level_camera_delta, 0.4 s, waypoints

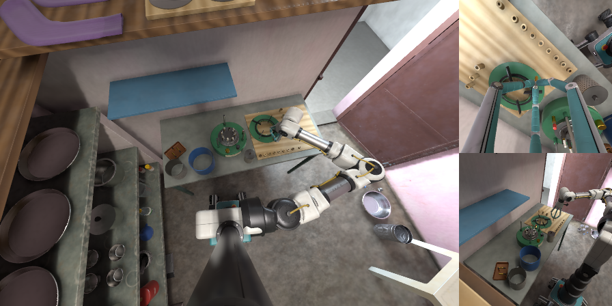R 297 920 471, -2 99 14, -92 3 -39, 4, tips 0 -8 198, 7 4 199, -8 5 199. Base. Camera 1077, -1 93 36, 100 1 0

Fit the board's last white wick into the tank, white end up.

R349467544500500500496t500509497i488492495m511493495 B500500500
